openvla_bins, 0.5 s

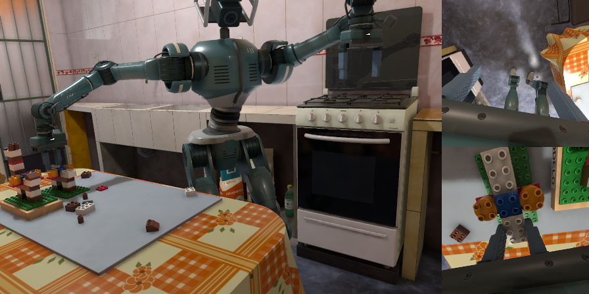R -614 74 1200, 6 97 23, -49 23 -84, 30. L 403 -213 948, 6 97 23, -93 14 -35, 110. Base. Camera 411, -6 -97 -23

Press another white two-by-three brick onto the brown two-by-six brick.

129 139 131 128 128 128 0 128 128 128 128 128 128 255 128 128 128
